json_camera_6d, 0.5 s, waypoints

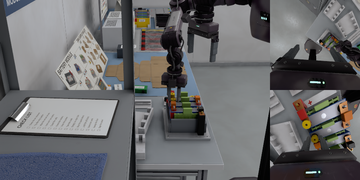R 182 40 1531, 2 91 42, 94 13 -33, 32. L 242 -132 1193, 2 91 42, -51 -35 78, 110. Base. Camera 829, -2 -91 -42
{"right": {"position": [0.182, 0.040, 1.531], "rotation": [0.351, -0.402, 0.846, 0.936, 0.130, -0.327], "gripper": 0.032}, "left": {"position": [0.242, -0.132, 1.193], "rotation": [-0.859, 0.233, -0.457, -0.512, -0.354, 0.783], "gripper": 0.110}, "base": [0.000, 0.000, 0.000]}

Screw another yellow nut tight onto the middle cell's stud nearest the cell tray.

{"right": {"position": [0.180, 0.040, 1.530], "rotation": [-0.235, -0.406, 0.883, 0.972, -0.122, 0.203], "gripper": 0.032}, "left": {"position": [0.242, -0.132, 1.193], "rotation": [-0.859, 0.232, -0.457, -0.512, -0.354, 0.783], "gripper": 0.110}, "base": [0.000, 0.000, 0.000]}
